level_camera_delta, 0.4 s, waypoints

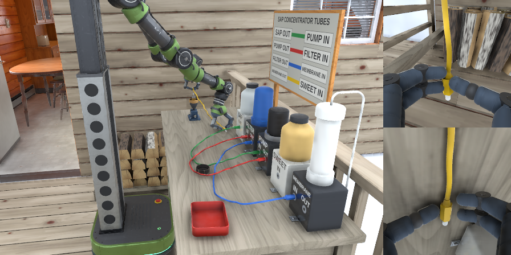R 173 619 1547, 29 94 -16, 91 -22 35, 21, tips 0 -18 126, 12 20 130, -12 20 130. L 5 551 2196, 22 94 26, -97 25 -7, 4, tips 0 11 126, 12 -9 130, -12 -10 132. Base. Camera 621, -1 36 93, 100 2 0

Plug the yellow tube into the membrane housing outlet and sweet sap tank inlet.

R501507500500500499492t500502503i500494500m500494500 L501500500500500500496t500485490i500514491m500516489 B500500500
